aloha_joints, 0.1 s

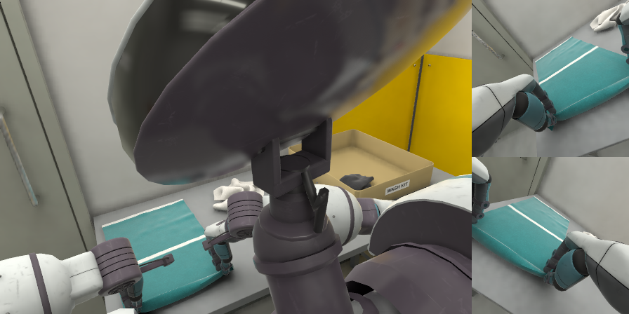R joints 79 45 -65 129 31 -88 68, 620 -81 44, 0 1 -100, 100 8 0, 0, tips 20 44 154, 31 63 155, 7 63 153. L joints 106 56 -97 132 35 -79 89, 610 154 43, 0 0 -100, -100 -8 0, 0, tips 21 -48 154, 30 -67 154, 6 -64 154. Torso joints 406. Base. Camera -56 130 704, 83 -34 -44, -42 -91 -8
[1.859, 0.970, -1.685, 2.307, 0.612, -1.388, 1.552, 0.00, 0.021, -0.048, 0.154, 0.030, -0.067, 0.154, 0.006, -0.064, 0.154, 1.386, 0.782, -1.136, 2.252, 0.535, -1.544, 1.179, 0.00, 0.020, 0.044, 0.154, 0.031, 0.063, 0.155, 0.007, 0.063, 0.153, 0.406, 0.000, 0.000, 0.000]

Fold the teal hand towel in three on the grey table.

[1.896, 0.959, -1.650, 2.263, 0.726, -1.386, 1.493, 0.00, 0.025, -0.083, 0.138, 0.029, -0.045, 0.145, 0.007, -0.054, 0.149, 1.430, 0.760, -1.104, 2.207, 0.630, -1.572, 1.142, 0.00, 0.025, 0.080, 0.138, 0.028, 0.040, 0.144, 0.007, 0.054, 0.149, 0.406, 0.000, 0.000, 0.000]
